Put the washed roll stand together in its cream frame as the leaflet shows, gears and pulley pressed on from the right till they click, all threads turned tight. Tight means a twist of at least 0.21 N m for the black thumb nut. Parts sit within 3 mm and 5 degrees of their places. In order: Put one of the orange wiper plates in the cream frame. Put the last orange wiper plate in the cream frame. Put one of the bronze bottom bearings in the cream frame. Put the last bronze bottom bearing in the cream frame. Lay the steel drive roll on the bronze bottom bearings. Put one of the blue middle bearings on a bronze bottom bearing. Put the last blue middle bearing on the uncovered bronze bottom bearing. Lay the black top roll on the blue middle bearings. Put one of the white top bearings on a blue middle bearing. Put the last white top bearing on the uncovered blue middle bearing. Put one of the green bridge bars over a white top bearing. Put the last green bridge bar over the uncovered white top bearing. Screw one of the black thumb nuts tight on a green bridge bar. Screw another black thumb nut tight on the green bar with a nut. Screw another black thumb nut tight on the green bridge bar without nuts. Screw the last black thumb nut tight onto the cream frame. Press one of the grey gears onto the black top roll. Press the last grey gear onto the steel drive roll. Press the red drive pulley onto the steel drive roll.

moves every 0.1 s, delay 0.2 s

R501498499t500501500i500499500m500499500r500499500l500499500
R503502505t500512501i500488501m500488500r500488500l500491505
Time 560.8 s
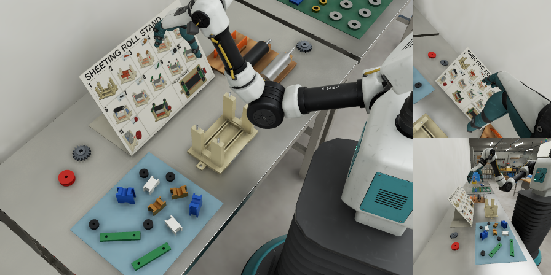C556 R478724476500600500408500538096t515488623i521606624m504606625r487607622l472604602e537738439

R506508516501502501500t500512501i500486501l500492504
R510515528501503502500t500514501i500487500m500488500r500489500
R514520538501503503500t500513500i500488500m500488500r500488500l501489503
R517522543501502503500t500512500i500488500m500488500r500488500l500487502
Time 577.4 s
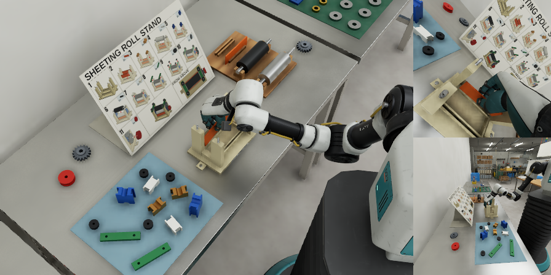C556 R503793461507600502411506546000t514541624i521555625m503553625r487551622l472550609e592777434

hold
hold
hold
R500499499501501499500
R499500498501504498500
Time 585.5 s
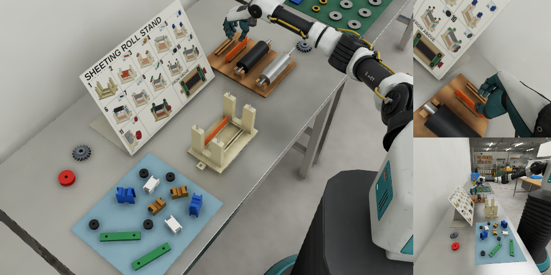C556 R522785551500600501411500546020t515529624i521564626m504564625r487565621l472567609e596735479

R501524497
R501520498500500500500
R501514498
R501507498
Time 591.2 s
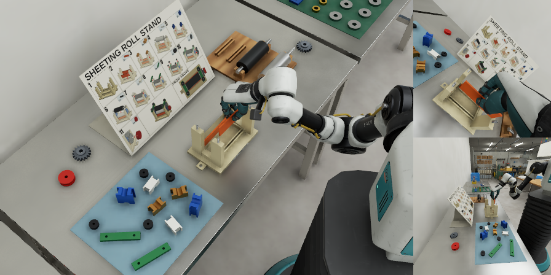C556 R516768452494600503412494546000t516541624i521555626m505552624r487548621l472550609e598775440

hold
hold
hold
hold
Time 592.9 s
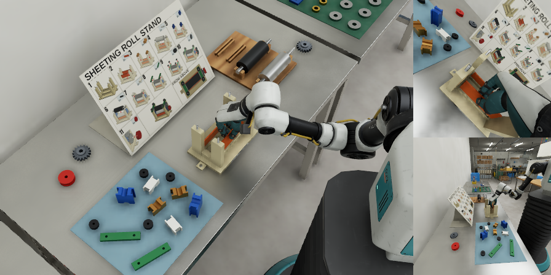C556 R514792453507600496409508541000t516541624i521555626m505552624r488548621l472550609e605777437

hold
R500499498501500500500
R500500498502501499500
R500501497503501498500
R499502497
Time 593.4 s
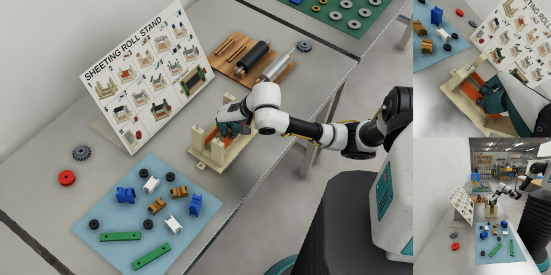C556 R514792453507600497409508541000t516541624i521555626m505552624r488548621l472550609e604778435

R499503499501500499500
R498502501
R497500502501500500500
R499500499503500503500
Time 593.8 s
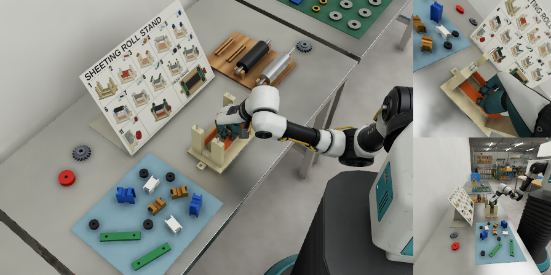C556 R514794453509600499410509542000t516541624i521554626m505552624r488548622l472550609e603779433

R502501496505499506500
R504502494505499508500
R504503494504499508500
R503504497501500507500
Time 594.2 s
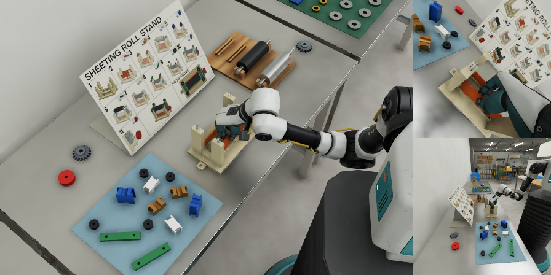C556 R514795453504600503409502541000t516541624i521554626m505552624r488548622l472550609e607780429

R502505499498500505500
R502505500496500504500
R502504500497500503500
R501502500498500501500
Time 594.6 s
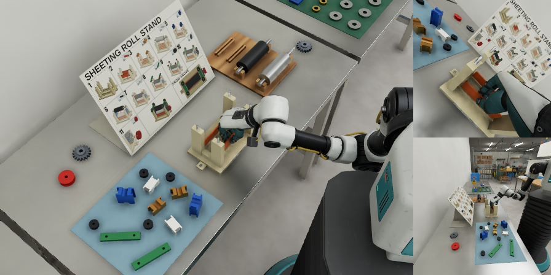C556 R515797452495600503409494541000t516541624i521554626m505552624r488547621l472550609e614779431

R501501499
hold
hold
R500499499500500500500t500533483i497474487m500493497
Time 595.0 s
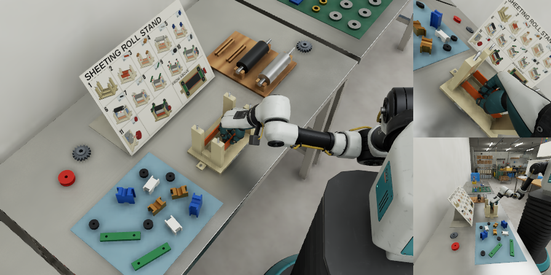C556 R515798452493600501409493541000t516541624i521555626m505552624r488547621l472550609e615779433

Rt499517493i499487495m500497498r501497498
Rt500499500i500501500m500501500r500501500
Rt500498500i500502500m500502500r500503500l500503500
Rt500496500i499504500m500504500r500504500l500505500
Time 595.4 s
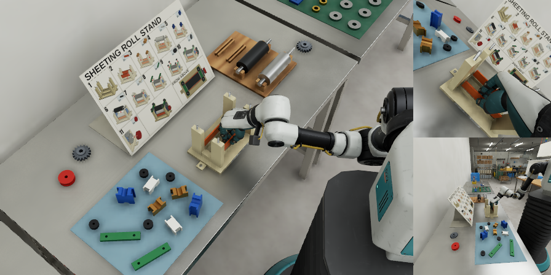C556 R515798452493600501409493541000t516540624i522555626m505552624r488548621l472550609e615779433

Rt499492500i500509499m500510500r500513500l500513500
Rt499491500i499509499m500509501r500511500l500510500
Rt499495500i500505499m499506501r500509500l500507500
R500498499i499500500r500505500l500505500
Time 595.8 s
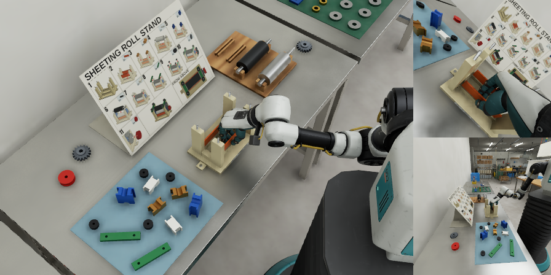C556 R515798452493600501409493541012t516534624i521562626m505560624r488557621l472559609e615779433

R500491499i500498500
R500479499l500502500
R500465499
R500455499
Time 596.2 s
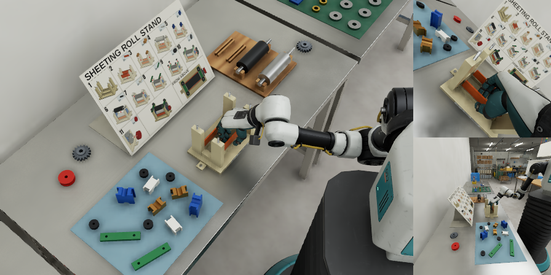C556 R515796452493600501409493541018t515530624i521564625m504563625r488564621l473566609e615778434

R499450499
R499448498
R499454498
R500463498
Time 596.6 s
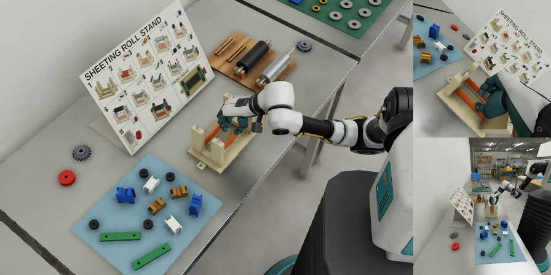C556 R515779453493600501409493541018t515530624i521563625m504563625r488564621l473566609e608774444

R500477499
R500489499
hold
hold
